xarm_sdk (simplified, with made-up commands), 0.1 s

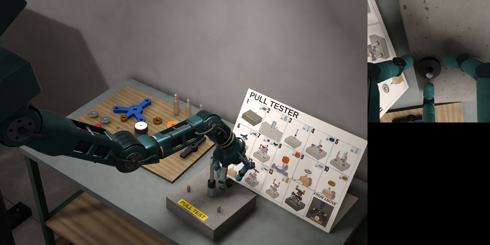R 595 -287 81, 1 2 -100, -63 78 1, 52, tips 0 -35 153, 31 18 152, -28 16 152. Base. Camera -562 -813 1271, 68 40 -61, 50 -87 -1
arm.set_servo_cartesian([595.0, -287.5, 80.6, 179.6, 1.2, -140.9])
arm.set_gripper_position(300)
arm.move_thumb(0.0, -35.2, 152.7)
arm.move_index(31.0, 17.9, 152.5)
arm.move_middle(-27.8, 16.0, 152.5)
base.move(0.0, 0.0, 0.0)

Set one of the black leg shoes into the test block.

arm.set_servo_cartesian([595.1, -288.0, 115.5, 179.5, 1.3, -140.8])
arm.set_gripper_position(190)
arm.move_thumb(0.0, -26.0, 150.1)
arm.move_index(19.8, 11.8, 149.4)
arm.move_middle(-17.7, 10.0, 148.9)
